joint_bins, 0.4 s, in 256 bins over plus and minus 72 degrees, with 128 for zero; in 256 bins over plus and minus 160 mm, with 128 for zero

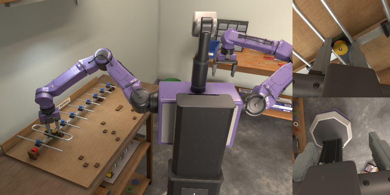R joints 151 51 60 117 -12 -114 95, 381 -188 300, 0 0 -100, 0 -100 0, 94. L joints 127 37 -89 95 82 -77 103, 85 711 93, 0 0 -100, -43 90 0, 34. Torso joints 646. Base. Camera -814 158 859, 85 6 -52, 7 -100 -1

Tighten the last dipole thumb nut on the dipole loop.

128 128 128 128 128 128 128 255 130 128 128 128 126 129 62 50 127 128 128 128
